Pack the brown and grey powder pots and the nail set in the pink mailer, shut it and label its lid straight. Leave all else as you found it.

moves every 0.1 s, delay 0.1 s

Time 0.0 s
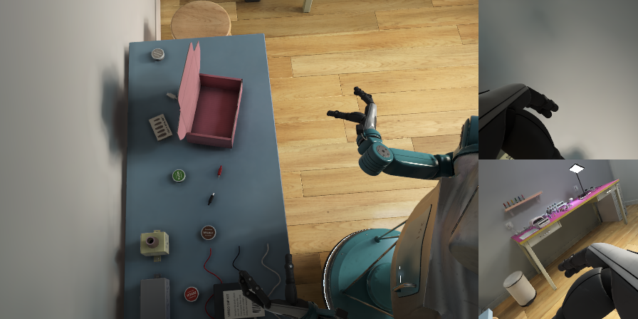C571 R578769393437539568574505567096t515488623i521606624m504606625e657772342 L516745272467484593590524536096t515512623i521394624m504394625e613772198

hold
L496504502497501499500t500494501i500506501m500506500
L490511506492501497500t500489501i500511501m500512500
L484518511487502496500t500489501i500512501m500512500
L481522514484503495500t500489500i500510500m500511500
L479524515483504494500t500488501i500506501m500503500
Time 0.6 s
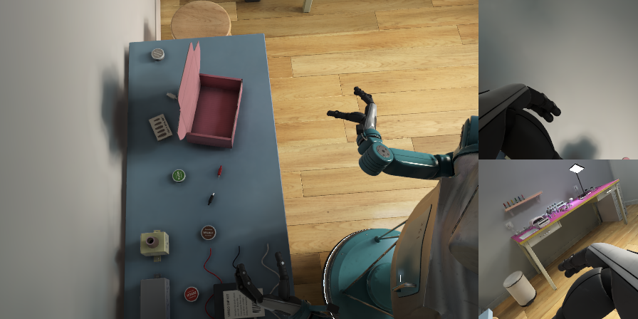C571 R578769393437539568574505567096t515488623i521606624m504606625e657772342 L511751275469498595592524530081t515501624i521406626m504405625e607773197

L477525514482503494500t500498500i500501500m500502500
L477525515482503494500t500494500i500503500m500502500
L478524515482503494500t501482499i500512500m500508500
L478524515482503494500t500501500i500500499m500502500
L478525516482503494500i500498500
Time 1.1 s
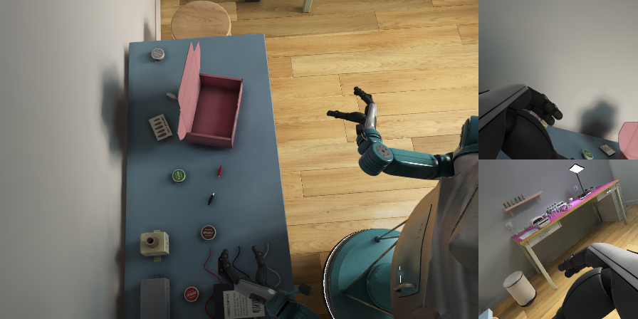C571 R578769393437539568574505567096t515488623i521606624m504606625e657772342 L501764282476528593596522518064t515491625i521413626m504410625e589773196

L478525516482504494500
L478525516482504494500i500498500
L477525516482503494500
L477525516482503494500
L478524517482503494500
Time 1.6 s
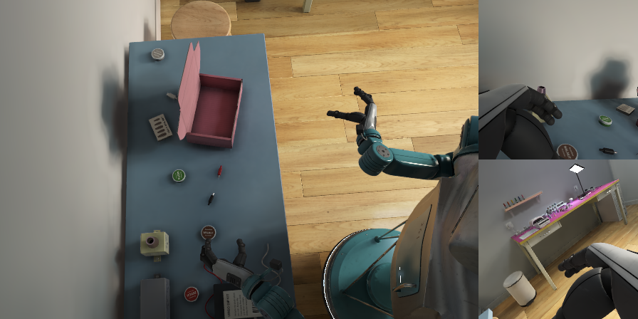C571 R578769393437539568574505567096t515488623i521606624m504606625e657772342 L488780291487562578599514505070t515496625i521411626m504411625e569769201

L478524516482503495500e465485523
L481521514485503495500
L485516511488502496500
L491510507493501498500
L496504503497501499500
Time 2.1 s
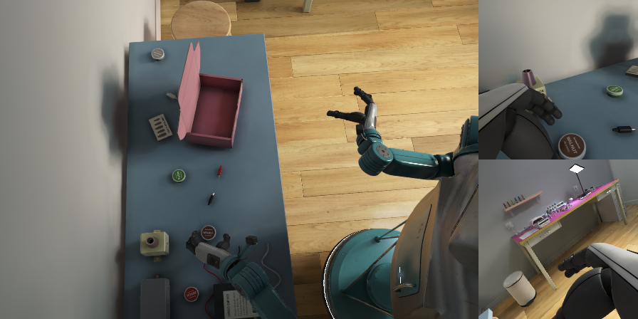C571 R578769393437539568574505567096t515488623i521606624m504606625e657772342 L479791298497581559600506497070t515496625i521411626m504411625e553762213

L499501500499500500500
hold
hold
L500505503t500498500i500503500m500503500
L500511506t500493500i500508500m500509500
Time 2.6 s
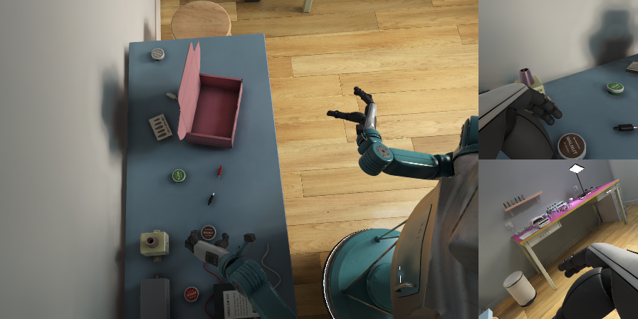C571 R578769393437539568574505567096t515488623i521606624m504606625e657772342 L478792298498582557600505496070t515496625i521411626m504411625e552761214

L500513506t500490500i500511500m500512500
L500512504t500490500i500511500m500512500
L500509502t500491500i500512500m500512500
L500505502t500491500i500512500m500511500
L500502501t500491500i500506500m500505500
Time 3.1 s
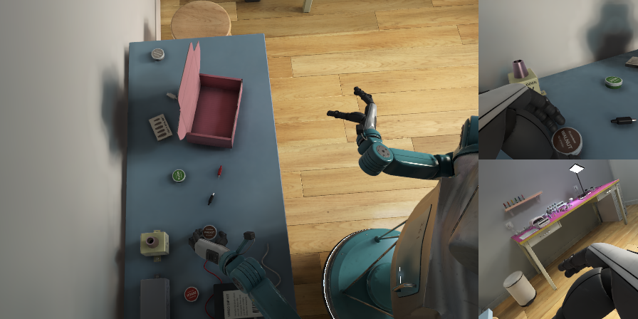C571 R578769393437539568574505567096t515488623i521606624m504606625e657772342 L478798301498582557600505496042t515484625i521426626m504427625e553762217

Lt500498500i500501500m500501500
Lt500498499i500502499m500501499
Lt500495498i500505498m500504498
Lt500492498i500507498
Lm500504499
Lt499497500i500501501m500504500
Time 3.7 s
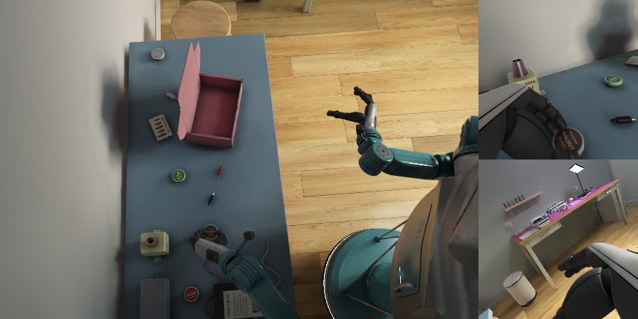C571 R578769393437539568574505567096t515488623i521606624m504606625e657772342 L478798301498582557600505496032t516479624i521434624m504430625e553762218

Li500500501m500505500
Lt500496499i500501500
R499502503501497499500 L501497500t500493499i500503500m500506499
R498506507502493497500 L501490501t500491498i500504499
R498509512503489495500 L506484504500503500500t500492499i500504500m500505499
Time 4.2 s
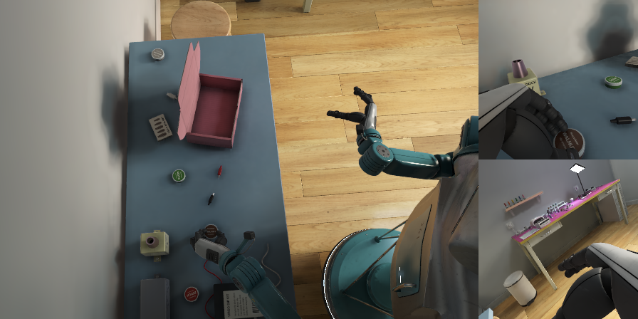C571 R578769393436539567573504568096t515488623i521606624m504606625e658772342 L478798301498582557600505496025t516475624i521437624m504433625e553762217

R499510515504485493500 L513482508500507500500t499502501i500494501m500497500
R500508516504483493500 L523483514500511500500
R501506513502486494500 L524486515500511501500m500496501
R501502507501493497500 L514493509
R500500501 L504499502501502500500
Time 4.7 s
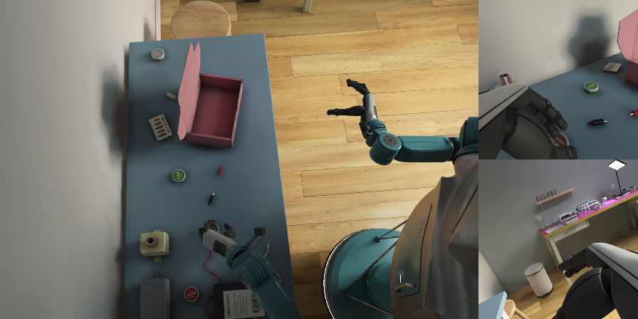C571 R577774400426543552554493584096t515488623i521606624m504606625e670764355 L486789306504582557598506484025t515473624i521433625m504433625e552761216

hold
R500500500
R500500500 Lt500501500i500499500m500499500
L493502495500497500500t500507500i500493500m500493500
L483506487500492499500t500512500i500488500m500488500
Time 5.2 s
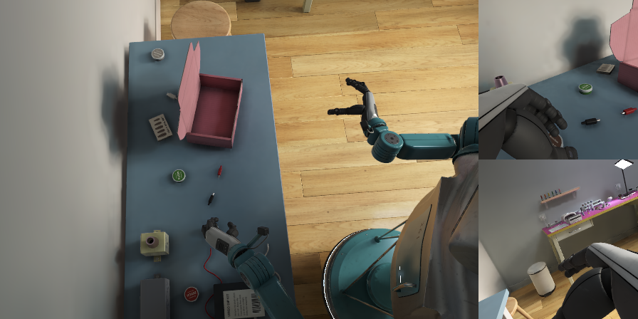C571 R577774400425543551553492584096t515488623i521606624m504606625e671763356 L487789306505582558598506482027t515474624i521433625m504432626e552762215

L480509487500490499500t500516500i500483500m500484500
L483511493500491500500t500517500i500484500m500484500
L490509498499494500500i500489500
L496505499
L499501500500499500500
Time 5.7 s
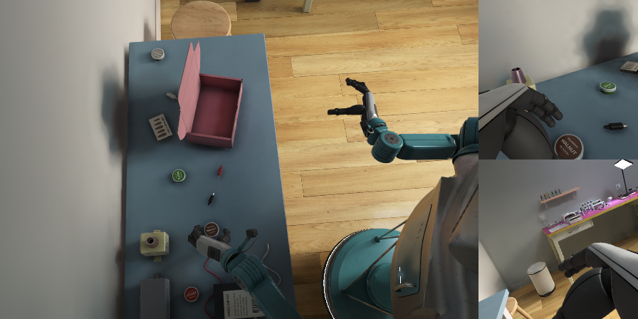C571 R577774400425543551553492584096t515488623i521606624m504606625e671763356 L479793302498582558600505496066t515493624i521413626m504413626e553762218

L500500500
hold
L500501500t500494500i500503500m500504500
L501506502t500489500i500509500m500510500
L501511504t500487500i500511500m500512500
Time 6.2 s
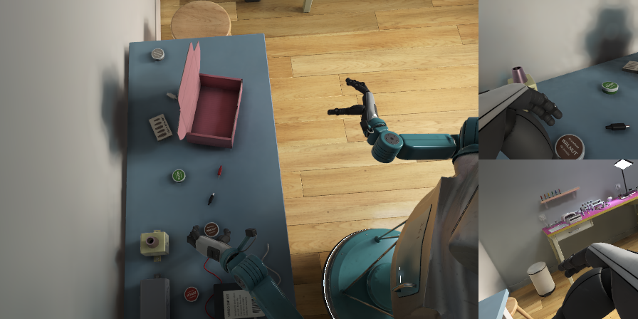C571 R577774400425543551553492584096t515488623i521606624m504606625e670763356 L479794302498582558600505496069t515495624i521411626m504411626e553762218

L501513504t500488500i500511500m500512500
L500512503t500490500i500512500m500513500
L500508503t500491500i500511500m500506500
L500505502t500493500i500506500m500506500
Lt500501500i500501500m500502499
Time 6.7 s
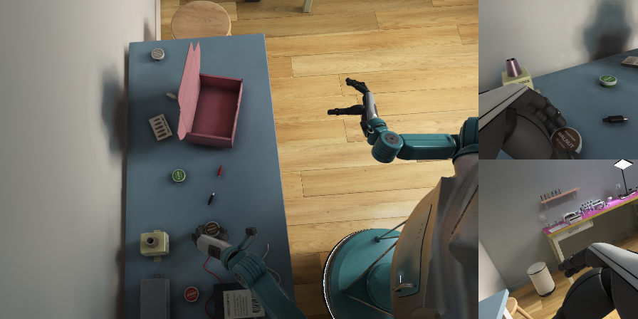C571 R577774400425543551553492584096t515488623i521606624m504606625e670763356 L479799304498582558600505496036t516480625i521430626m504427626e554763220

Lt499498499i500501499m500504499
Lt500493498i500504498m500505498
Lt500491498i500505499
Lt500490498i500505499m500506499
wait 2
Lt500496500i500501500m500503500
Lt500501500i500499500m500500499
Lm500499500
Lt500502500i500498500m500498500
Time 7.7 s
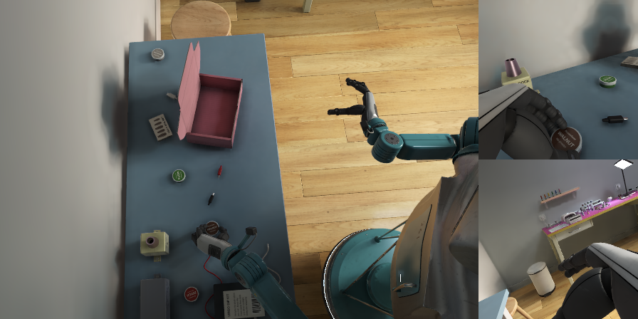C571 R577774400425543551553492584096t515488623i521606624m504606625e670763356 L479799304497582558600506496035t516480624i522433625m504428626e554763221

Lt500502500i500497500m500497500
Lt500504500i500495500m500496500
Lt499505500i500488501m500493500
L500502499i499487501m500495500
Li499488500m500498499
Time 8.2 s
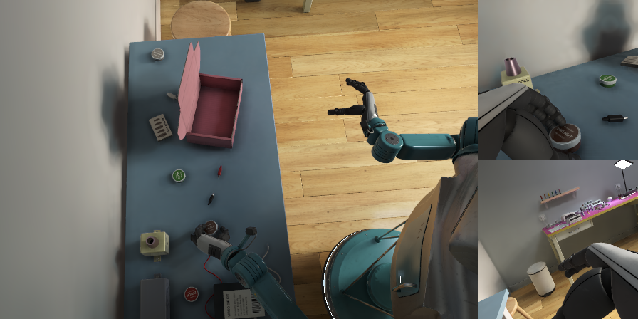C571 R577774400425543551553492584096t515488623i521606624m504606625e671763356 L479799304498582558600506496046t516484624i522425625m504421626e554763221

Li499493500
Li500499500
Li500504500m501500500
L500500502495500500500
L501501504488499500500
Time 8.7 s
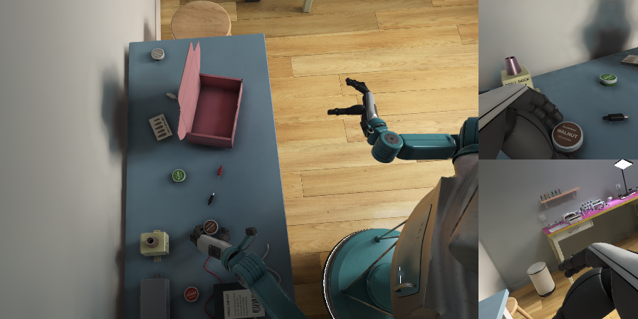C571 R577774400425543551553492584096t515488623i521606624m504606625e670763356 L479800304498582557600505496051t515486624i521418625m504421625e554763221

L501502504489499500500
L501502502
hold
hold
L499500502t500499500
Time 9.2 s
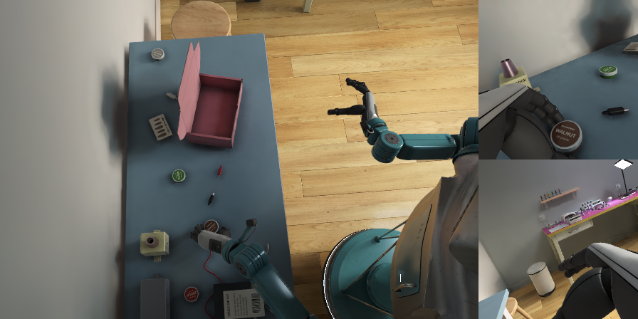C571 R577774400425543551553492584096t515488623i521606624m504606625e670763356 L480800305497588547600505497051t515486624i521420625m505421625e553762224

L498499504t500493500i500506500m499506500
Lt500488500i500512500m499511500
Lt500493500i500508500m500507500
Li500501500m500499500
Lt500493499i500501500m500498500
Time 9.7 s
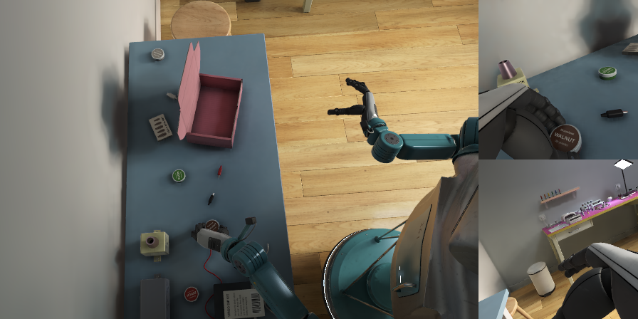C571 R577774400425543551553492584096t515488623i521606624m504606625e670763356 L479800306497588547600505497039t515481625i521427625m504428625e552761226

Lt501490498i500504499m500500499
Lt501492498
Lt501491498i500508498m500505499
R504502503501497499500 L500495501
R511506509501492498500 L502487502500501500500i500508499
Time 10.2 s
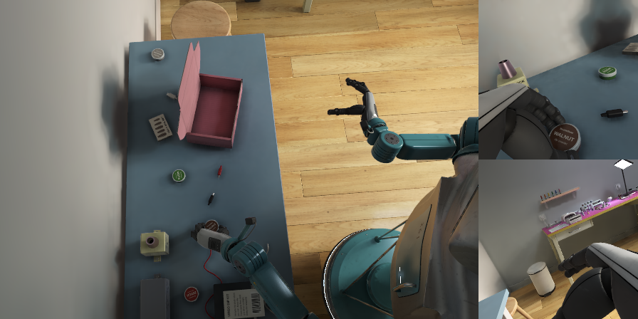C571 R577774400425543551553492585096t515488623i521606624m504606625e670763356 L479800306497588547600505497037t515479624i521426625m504427625e552761226

R518510515502487496500 L508481506500504500500t501490499
R522513519502484495500 L518481510500509500500
R523514521502482494500 L529482515500513500500e498499492
R522513520501481494500 L538483519500516500500e499500492
R520512520501482494500 L542483521500517499500e499500496
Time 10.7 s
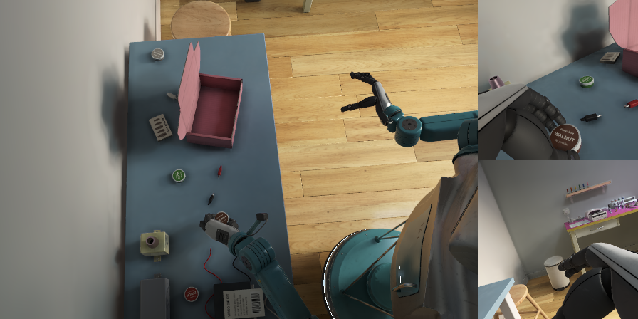C571 R587780409418548531527485595096t515488623i521606624m504606625e686744366 L489791311504588547598505482037t515479624i521427625m504427625e552761223

R518512520502482493500 L544484522500518499500
R516512520502482493500 L544485522500518499500
R515510520502482493500 L545487522500518499500
R514509519502483493500 L544488521501518499500
R511507517501484494500 L541488519501517499500
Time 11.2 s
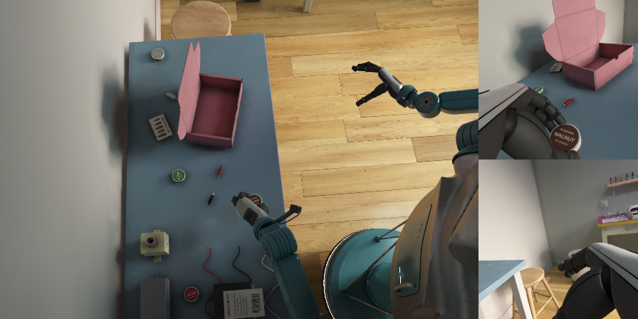C571 R595786417418557507496482598096t515488623i521606624m504606625e693726373 L510784321518588543589504455037t515479625i521427625m504427625e552761223

R510506516501485494500e502533468 L537489517500515499500
R510506515501487493500e494558452 L534491516500513499500
R511508512500489493500e486550466 L531492514500512499500
R507505510500488495500e486525492 L530492513500513499500
R507504513500486493500 L535492516501515499500
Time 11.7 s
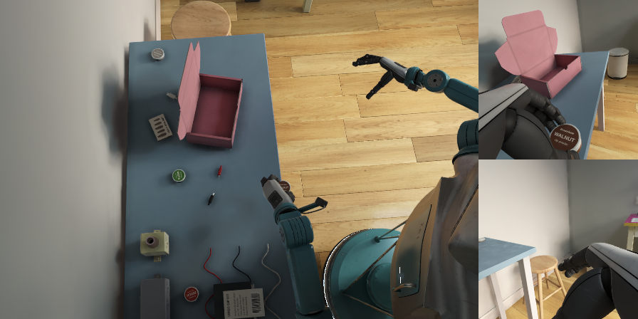C571 R601790425427566486466482593096t515488623i521606624m504606625e691743358 L532778330530588537572504431037t515479625i521427625m504427625e551761227

R507503516501483492500 L541491518501517499500
R507500517501482492500 L544490518501517499500
R506498517501482492500 L542491517500517499500
R504495516501483492500 L535493514500514499500
R503493515501484492500 L526495510500510499500
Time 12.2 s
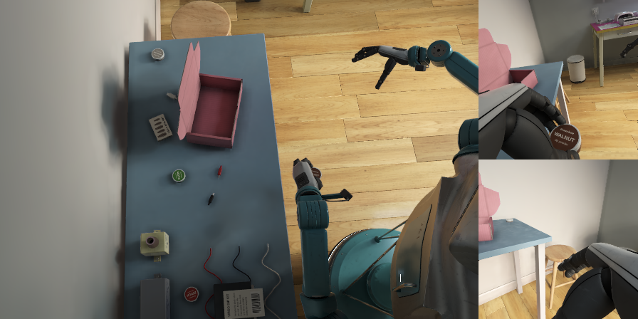C571 R605791433444576467438488577096t515488623i521606624m504606625e684743370 L554773339541587526548503413037t515479625i521427625m504427625e552759235

R502492512502486493500 L514497505500506499500
R501493509501489495500
R500496505
L500500500
R501500500501500499500
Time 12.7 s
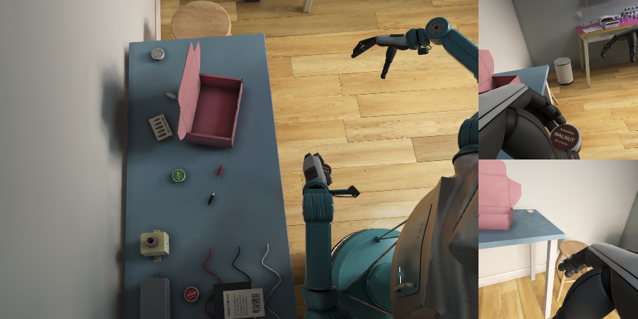C571 R607788438458580458424493564096t515488623i521606624m504606625e679738382 L559772341544587523542503409037t515479625i521427625m504427625e552758239

hold
R500500500500500500500
B500499501
B500495504
B500488509
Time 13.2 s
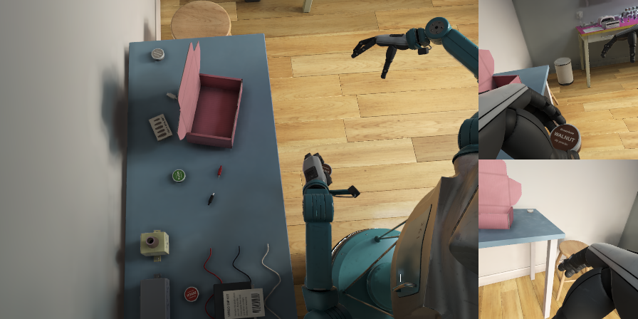C571 R606788438458581459423493564096t515488623i521606624m504606625e679738382 L559772341544587523542503409037t515479625i521427625m504427625e552758239

B500482515
B501476519
B501471524
B501466528
B501461532
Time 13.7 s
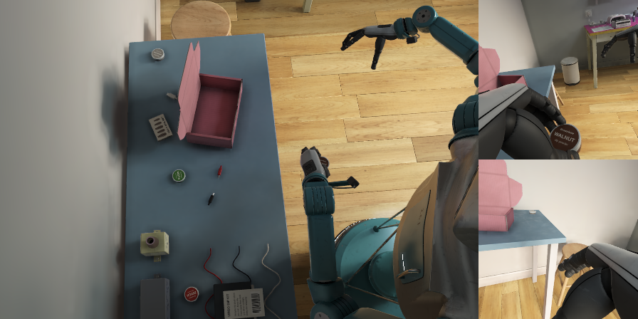C571 R598788447461581456419493558096t515488623i521606624m504606625e674738395 L557772347542587527549503413037t515479625i521427625m504427625e557758244

R500500500 B502456536
B502451540
B502447543
B503443547
B503440550
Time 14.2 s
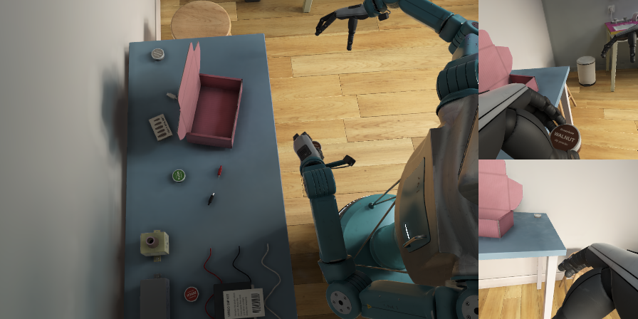C571 R577788465468581450411493545096t515488623i521606624m504606625e661738423 L552772359538587533562503421037t515479625i521427625m504427625e567758257

B503437552
B504434553
B504432555
B504431557
B504430558
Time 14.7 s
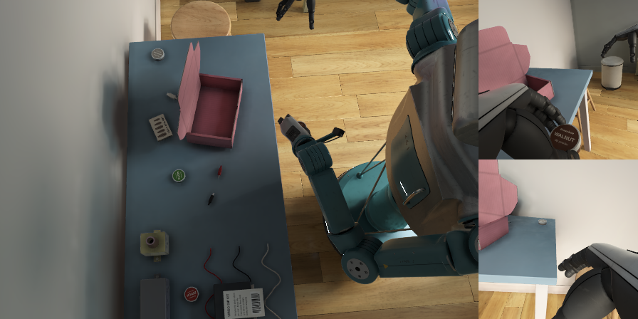C571 R544788483479581445404493526096t515488623i521606624m504606625e636738459 L542772375530587540577503436037t515479625i521427625m504427625e578758278

B504429558
B505429558
B505430558
B504430557
B504432556
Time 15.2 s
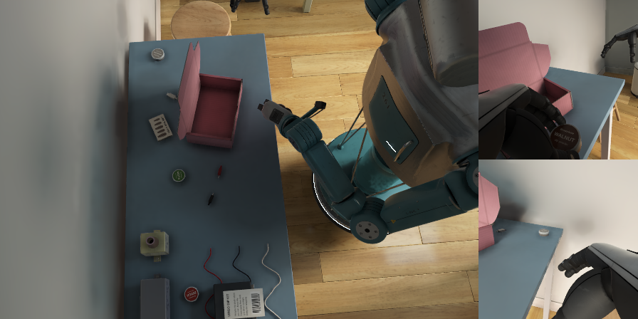C571 R505788495492581442400493503096t515488623i521606624m504606625e600738492 L528772389520587545589503455037t515479625i521427625m504427625e584758302

B504434554
B503436553
B503438551
B503442548
B503446544
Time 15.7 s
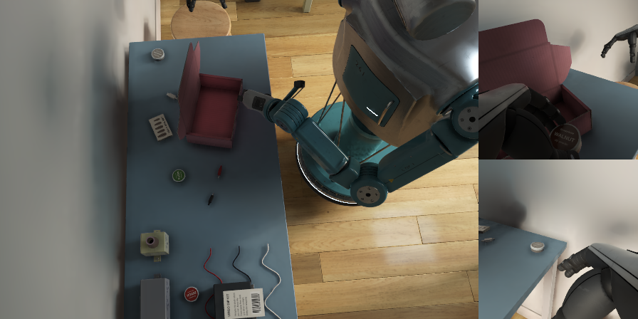C571 R468788498505581441402493483096t515488623i521606624m504606625e561738515 L512772399510587549597503474037t515479625i521427625m504427625e585758326

B502450541
B501454538
B501459534
B501464529
B501469525
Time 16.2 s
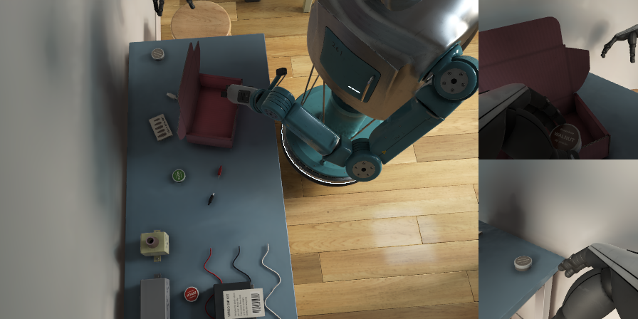C571 R442788495513581443405493468096t515488623i521606624m504606625e529738526 L500772404503587550599503489037t515479625i521427625m504427625e583758343

B501474521
Lt502489498i499507499m501502500 B501480516
B500486512
B500492507
hold
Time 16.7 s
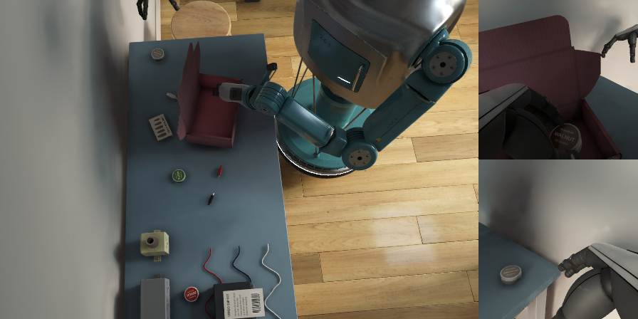C571 R430788492517581444408493462096t515488623i521606624m504606625e514738530 L494772405500587550600503495037t516479624i521427625m505427625e581758351

hold
hold
hold
hold
L495504504500503501500
L489507509499506501500e488491500
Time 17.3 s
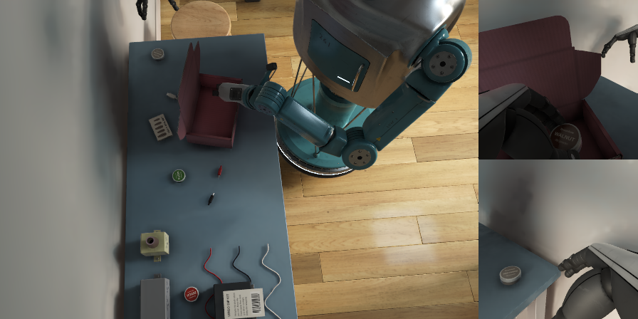C571 R430788492517581444408493462096t515488623i521606624m504606625e513738530 L494772405500587550600503495037t516479624i521427625m505427625e581758352

L484510512498509501500e482485497
L483510512498510502500e480483497
L485509510499508502500e483485500
L489507507500506501500e488489501
L494504504e493494502
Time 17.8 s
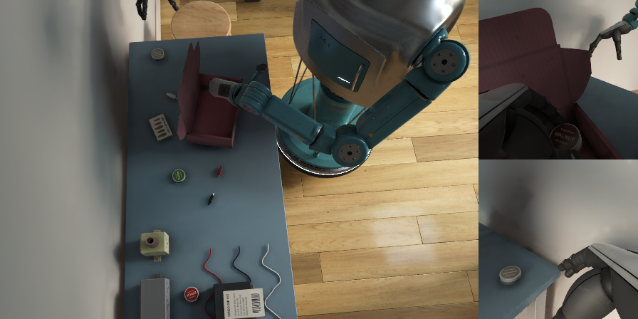C571 R430788492517581444408493462096t515488623i521606624m504606625e513738530 L487777411505588547598505481037t516479624i521427625m505427625e572751351

hold
hold
Lt500490498
hold
L500504501
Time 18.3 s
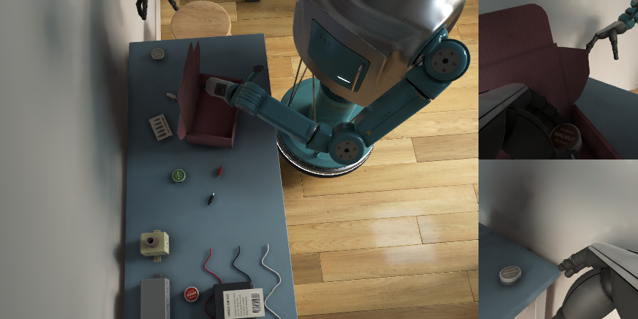C571 R430788492517581444408493462096t515488623i521606624m504606625e513738530 L485778412506588547597505478037t516479624i521427625m505427625e571750352

L498511502499501500500e497496498
L498520503e496493495
L499527503e498494494
L501532502e499496496
L502534501e498496497
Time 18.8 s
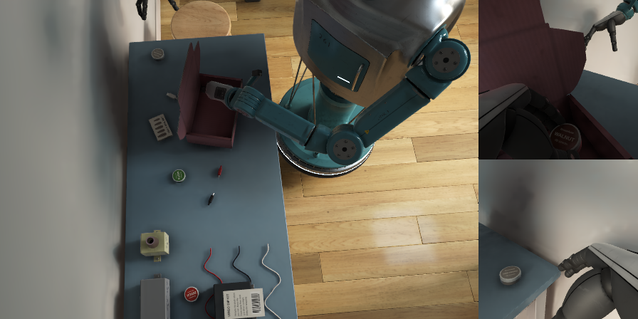C571 R430788492517581444408493462096t515488623i521606624m504606625e513738530 L485788413506588546597505477037t516479624i521427625m505427625e570748351

L501529501e498498500
L501522501e499502503
L501513501
hold
hold
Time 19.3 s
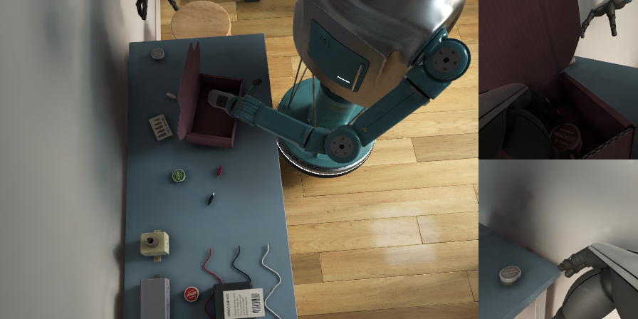C571 R430788492517581444408493462096t515488623i521606624m504606625e513738530 L486799413506588546597505477037t516479624i521427625m505427625e569748351

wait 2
Lt500493499i500505499
L500499500t500498500i500502500m500501500
Lt500501500i500499500m500499500
L499499500t500501500m500498500
Lt500501500i500498500m500498500
Lt500502500i500497500m500497500
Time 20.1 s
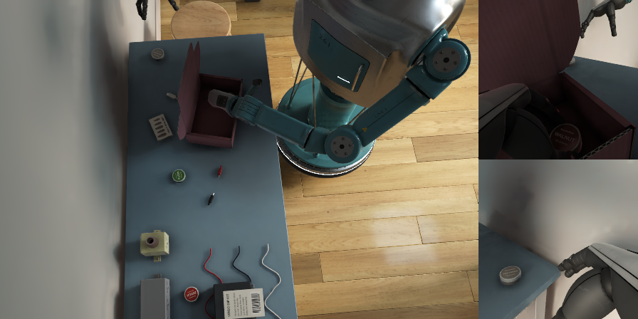C571 R430788492517581444408493462096t515488623i521606624m504606625e513738530 L485799413506588546597505477040t515481625i521425626m505426625e569748351

Lt500506500i500494500m500494500
Li500495500m500496500
Li500497500
R500500498t500502501i500498501m500498500 L500499500m499499500
R499502486502496501500t500507501i500493501m500492500 L500492499
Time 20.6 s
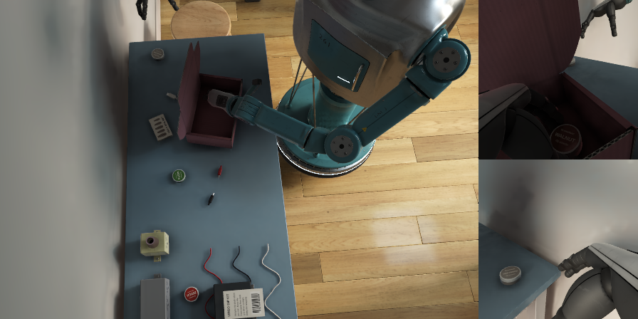C571 R430788492517581444408493462096t515488623i521606624m504606625e513738530 L485799413506588546597505477051t515486625i521419626m505420625e569748351

R498504472505491502500t500511501i500489501m500488500 L500485498
R497504458507488503500t500512501i500487500m500488500 L499481495500501502500i500501500e499489489
R497504449508486504500t500506500i500495500m500499500 L499480492499502504500e500488485
R496503448508485504500t500511501i500495501m500497500 L500476484498504508500e505489480
R496504451507486504500t500501500i500498500 L501471476497506512500e511489474
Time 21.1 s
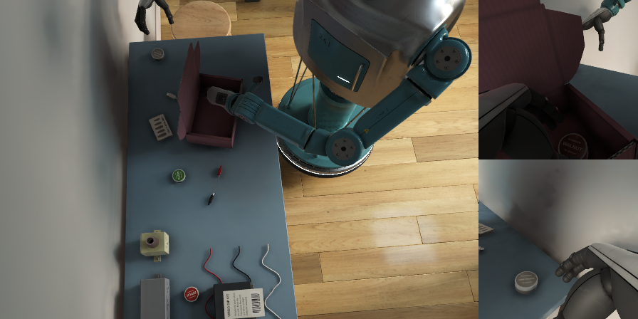C571 R429790476522586455416493447077t515500625i521592625m504594625e506736528 L485791412504589546597508476052t515487625i521420626m504420625e569744347

R496506460505488503500t500503500i500497500m500495500 L502466470496507516500
R497509471504490503500t500498500i500501500m500499500 L502465469496507517500
R498507484t500515500i500493501m500495500 L502464468495508516500
Rt500500499i500499500m500498500 L502464468495508516500
Rt500505500i500497500m500497500 L502465468496508516500
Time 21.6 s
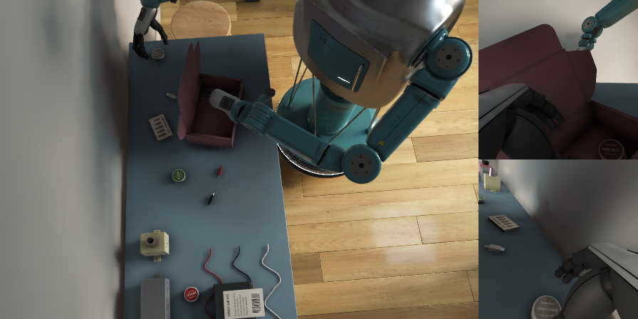C571 R427793458525591468428495431070t515506625i521590626m504592625e494735522 L485774396485591540588531463052t515487625i521420626m504420625e576738333

Rt500493499i500503499 L501465468496507517500
Rt500496500 L501465469496507517500
L501467470495507516500
L501473475496507513500
L501479481497505510500
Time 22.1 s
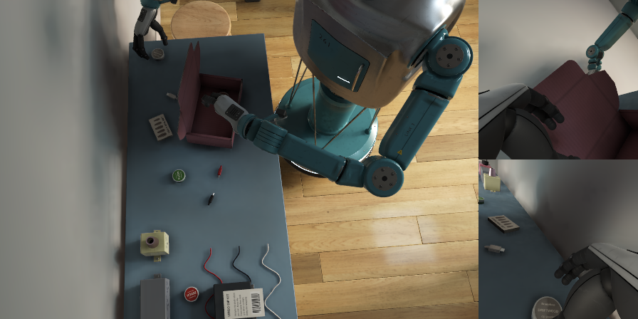C571 R427793458525591467428495431069t515505624i521589625m504589625e494735522 L485755379463586536569551449052t515487625i521420626m504420625e585734324

L500489489
R500500500500499500500 L500496496499501502500
hold
hold
R500506499t500502500i500498500m500498500
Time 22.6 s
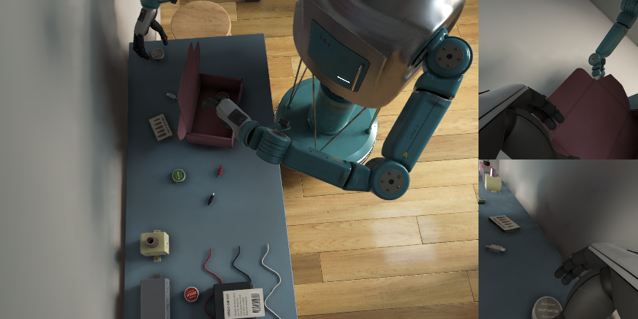C571 R428793458525591467428495430069t515505625i521589625m504589625e494735522 L485749374456583535561556444052t515487625i521420626m504420625e587734323

R501511498t500507500i500492500m500492500
R501513498t500511500i500488500m500488500
R501512498t500511500i500488500m500488500
R501510499t500511500i500488500m500488500
R501507499t500510500i500488500m500489500
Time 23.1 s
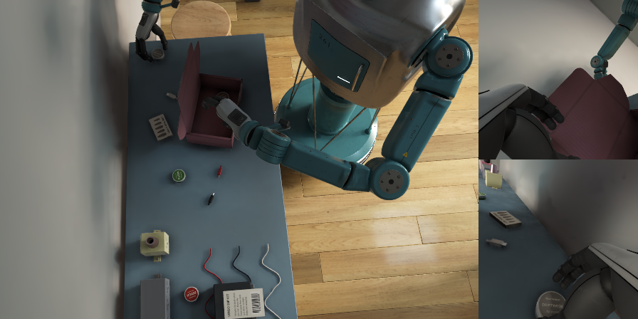C571 R428798457525591467428495430050t515514625i521579625m504578625e494738520 L485749374456583535561556444052t515487625i521420626m504420625e587734323

Rt500510500i500495500m500495500
Rt500499500i500498500m500499500
Rt500503499i500499499m500498499
Rt500506498i500496498m500496498
Rt500510498i500494499
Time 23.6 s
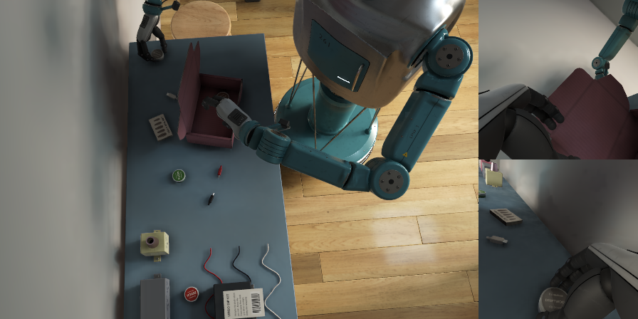C571 R428800457525591468428495430037t516519625i521569625m504572625e494739520 L485749374456583535561556444052t515487625i521420626m504420625e587734323

Ri500495499m500496499
Rt500510498i500495499m500494499
Rt500507499i500497499m500495499
Ri500498500
R501496500
R504488500
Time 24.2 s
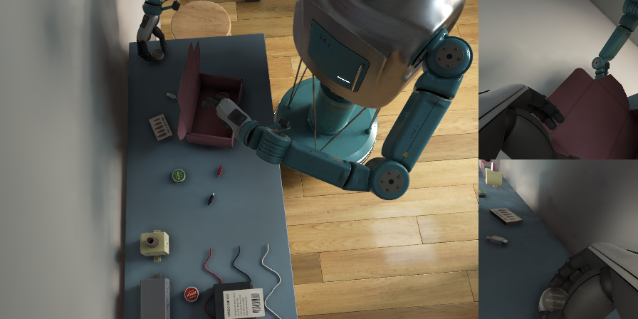C571 R428800457525591467428495430035t516520624i521568625m504572625e494739520 L485749374456583535561556444052t515487625i521420626m504420625e587734323

R512482500499499500500
R525481500497498499500e517489518
R538482500495498498500
R547482499494497497500
R552484500494496496500t499508499i499496499
